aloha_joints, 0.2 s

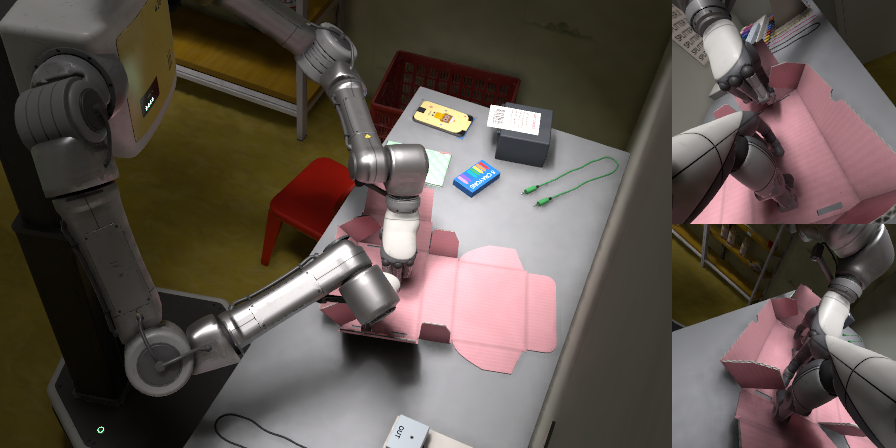R joints 24 35 -30 105 67 -77 -42, 553 -165 881, 0 -1 -100, 11 99 -1, 0, tips 18 40 122, 21 58 123, 7 48 67, -11 47 60. L joints 44 23 -61 93 55 -65 -14, 569 -27 859, -2 15 -99, -16 97 16, 16, tips 16 -28 122, 17 -74 123, 7 -47 80, -11 -44 71. Torso joints 850. Base. Camera 620 -1074 2152, -10 66 -74, 98 19 3
[0.772, 0.395, -1.066, 1.617, 0.968, -1.129, -0.241, 0.16, 0.016, -0.028, 0.122, 0.017, -0.074, 0.123, 0.007, -0.047, 0.080, -0.011, -0.044, 0.071, 0.413, 0.603, -0.530, 1.824, 1.172, -1.339, -0.732, 0.00, 0.018, 0.040, 0.122, 0.021, 0.058, 0.123, 0.007, 0.048, 0.067, -0.011, 0.047, 0.060, 0.850, 0.000, 0.000, 0.000]

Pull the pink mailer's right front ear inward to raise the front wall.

[0.769, 0.389, -1.080, 1.601, 0.960, -1.133, -0.243, 0.22, 0.016, -0.028, 0.122, 0.015, -0.088, 0.129, 0.007, -0.047, 0.080, -0.011, -0.044, 0.071, 0.412, 0.605, -0.523, 1.825, 1.182, -1.338, -0.736, 0.04, 0.017, 0.034, 0.122, 0.019, 0.066, 0.123, 0.007, 0.047, 0.072, -0.011, 0.045, 0.064, 0.849, 0.000, 0.000, 0.000]
